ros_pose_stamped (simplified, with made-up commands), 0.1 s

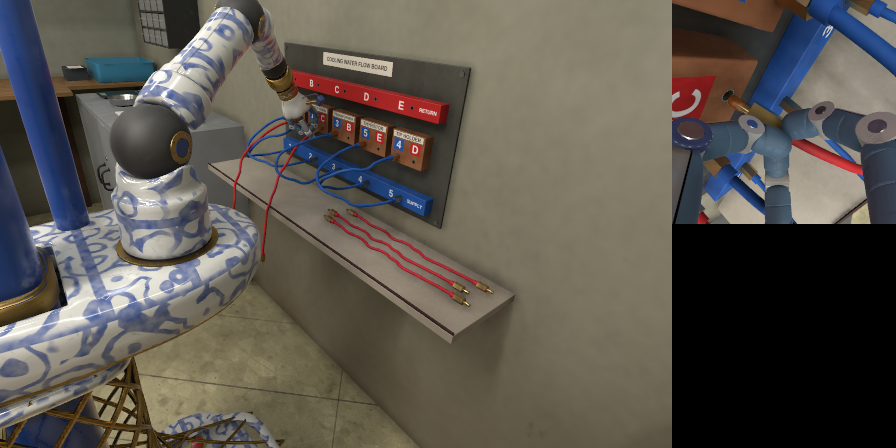R 630 411 980, 53 2 -85, -85 0 -53, 2, tips 0 -3 127, 12 1 136, -11 0 136. Base. Camera -85 -627 1314, 56 69 -46, 79 -61 4
pose: {position: {x: 0.6296, y: 0.4115, z: 0.9804}, orientation: {x: -0.680, y: 0.679, z: -0.189, w: 0.201}}
gripper: {position: 0.0015}
thumb: {thumb_x: 0.0000, thumb_y: -0.0035, thumb_z: 0.1272}
index: {index_x: 0.0116, index_y: 0.0009, index_z: 0.1362}
middle: {middle_x: -0.0112, middle_y: 0.0001, middle_z: 0.1359}
base: {forward: 0.0000, left: 0.0000, turn_left: 0.000}

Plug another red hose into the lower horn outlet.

pose: {position: {x: 0.6337, y: 0.4111, z: 0.9801}, orientation: {x: -0.680, y: 0.679, z: -0.189, w: 0.201}}
gripper: {position: 0.0000}
thumb: {thumb_x: 0.0000, thumb_y: -0.0051, thumb_z: 0.1293}
index: {index_x: -0.0034, index_y: -0.0022, index_z: 0.1260}
middle: {middle_x: 0.0038, middle_y: -0.0027, middle_z: 0.1258}
